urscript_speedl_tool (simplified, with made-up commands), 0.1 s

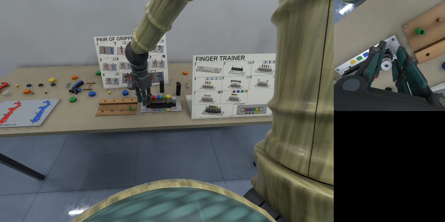R -113 434 502, 0 100 1, -74 -1 68, 24. Base. Head -17 46. Camera 512, 0 72 70, 100 0 0

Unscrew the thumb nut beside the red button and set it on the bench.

speedl(in_tool([0.004, -0.003, 0.000, -0.04, -0.06, 0.27]), a=5)
rq_move(178)
set_base([0.000, 0.000, 0.00])
set_head([0.00, 0.00])
